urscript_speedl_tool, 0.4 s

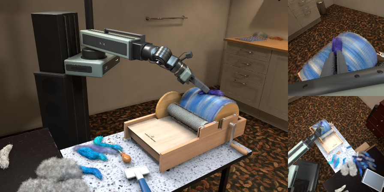R 297 385 1013, 81 59 -4, -5 0 -100, 7. Camera 613, 1 39 92, 100 -2 0

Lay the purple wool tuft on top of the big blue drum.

speedl(in_tool([0.000, 0.000, 0.001, 0.00, 0.00, 0.00]), a=5)
rq_move(145)
